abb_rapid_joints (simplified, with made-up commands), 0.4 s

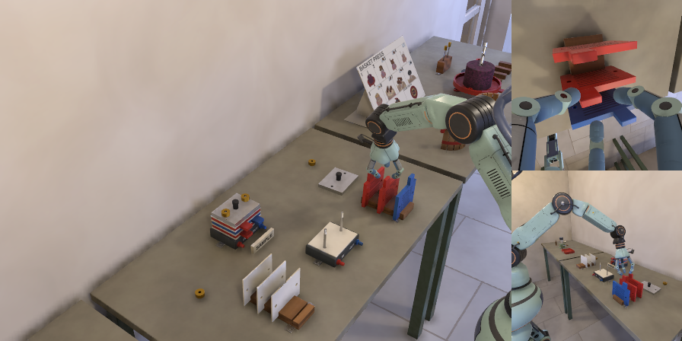R joints 20 38 79 -21 53 118, 551 -282 166, 0 -34 -94, -59 -76 27, 45, tips 0 -30 147, 26 15 146, -26 15 147. Torso joints 308. Base. Camera -99 1203 1269, 52 -64 -57, -78 -62 -2
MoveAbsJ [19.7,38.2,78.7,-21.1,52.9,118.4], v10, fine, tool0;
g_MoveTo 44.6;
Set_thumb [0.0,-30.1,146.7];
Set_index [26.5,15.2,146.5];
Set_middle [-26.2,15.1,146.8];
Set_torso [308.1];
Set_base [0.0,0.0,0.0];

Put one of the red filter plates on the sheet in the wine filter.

MoveAbsJ [19.6,40.8,79.7,-22.2,49.5,120.3], v100, fine, tool0;
g_MoveTo 29.4;
Set_thumb [0.0,-22.1,146.7];
Set_index [20.2,12.0,146.4];
Set_middle [-18.6,10.5,146.7];
Set_base [0.1,0.0,0.0];
